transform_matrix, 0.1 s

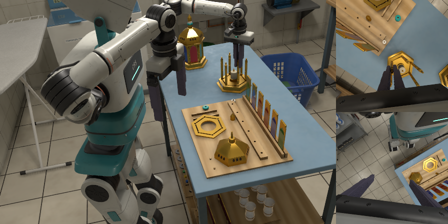R 320 -220 402, 0 0 -100, 32 95 0, 128. L 495 478 151, 0 0 -100, -92 40 0, 10. Base. Camera 534 -1049 982, -21 79 -58, 98 19 -10
right matrix: -0.946 0.324 -0.004 0.320 0.324 0.946 0.001 -0.220 0.004 0.000 -1.000 0.402; gripper: 0.128
left matrix: -0.401 -0.916 -0.002 0.495 -0.916 0.401 0.002 0.478 -0.001 0.002 -1.000 0.151; gripper: 0.010
base: 0.000 0.000 0.000

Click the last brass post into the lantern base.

left matrix: -0.401 -0.916 0.000 0.495 -0.916 0.401 0.002 0.478 -0.002 0.001 -1.000 0.148; gripper: 0.000
